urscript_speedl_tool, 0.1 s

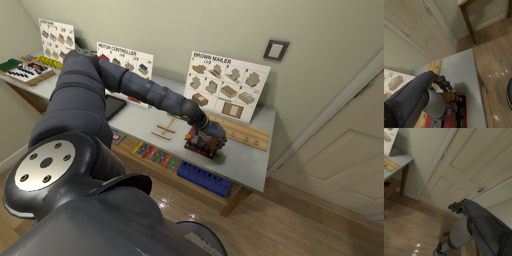R 545 290 -116, 0 100 0, 62 0 78, 96, tips 15 -12 123, 21 106 124, 4 106 125, -13 107 122, -28 104 102. L 88 530 340, -3 100 0, -100 -3 -6, 31, tips 15 -24 124, 24 -69 126, 7 -70 125, -10 -41 66, -21 -39 60. Base. Head 38 50. Camera 622, 0 77 64, 100 0 0

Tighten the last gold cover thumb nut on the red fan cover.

speedl(in_tool([0.000, 0.000, 0.000, 0.00, 0.00, 0.00]), a=5) # right
rq_move(0) # right
set_thumb([0.000, 0.000, 0.000]) # right
set_index([0.000, 0.000, 0.000]) # right
set_middle([0.000, 0.000, 0.000]) # right
set_ring([0.000, 0.000, 0.000]) # right
set_little([0.000, 0.000, 0.000]) # right
speedl(in_tool([0.001, -0.001, -0.007, -0.04, 0.07, -1.39]), a=5) # left
rq_move(173) # left
set_thumb([0.000, 0.000, 0.000]) # left
set_index([0.000, 0.000, 0.000]) # left
set_middle([0.000, 0.000, 0.000]) # left
set_ring([0.000, 0.000, 0.000]) # left
set_little([0.000, 0.000, 0.000]) # left
set_base([0.000, 0.000, 0.00])
set_head([0.00, 0.00])
